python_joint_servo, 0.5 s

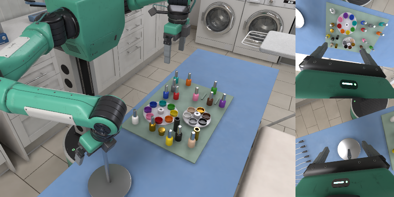R joints 87 68 -86 85 -80 113 -153, 514 -518 179, -42 7 -91, 15 99 1, 110. L joints 108 2 -88 76 107 -97 75, 568 -109 336, 0 0 -100, 0 100 0, 110. Torso joints 613. Base. Camera 881 -823 721, -41 68 -61, 85 52 1
right.servo_j([1.523, 1.194, -1.509, 1.479, -1.391, 1.975, -2.666])
right.gripper.move(0.110)
left.servo_j([1.889, 0.032, -1.541, 1.319, 1.869, -1.686, 1.311])
left.gripper.move(0.110)
torso.move(0.613)
base.move(0.000, 0.000, 0.000)

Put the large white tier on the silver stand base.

right.servo_j([1.467, 1.067, -1.576, 1.247, -1.402, 1.947, -2.756])
left.servo_j([1.890, 0.032, -1.540, 1.322, 1.869, -1.686, 1.313])
